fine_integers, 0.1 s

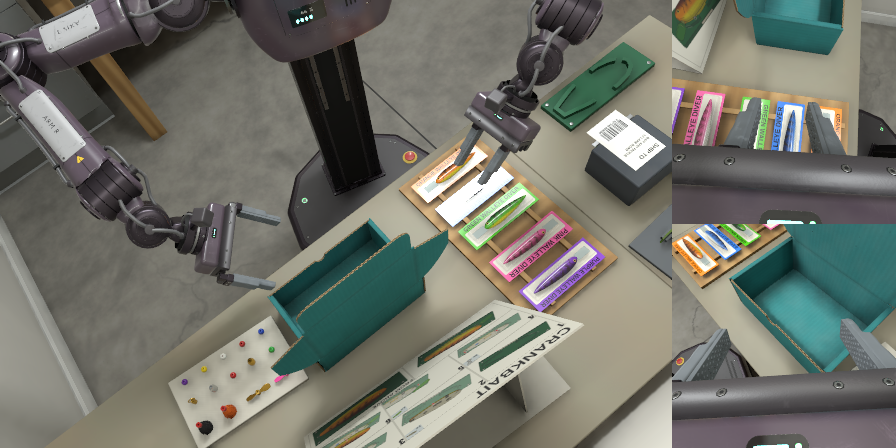R 449 -249 167, 29 73 -62, 93 -37 0, 110. L 446 131 162, 23 -63 -74, -94 -35 0, 44. Base. Camera 924 -131 1067, -47 1 -88, 34 92 -17
44898,-24884,16730,-20304,-13765,-9931,11000,44604,13138,16230,21377,-14847,8190,4427,0,0,0

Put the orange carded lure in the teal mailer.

44885,-25012,16690,-20289,-13748,-9946,11000,44154,13028,16014,21374,-14923,8133,4427,0,0,0
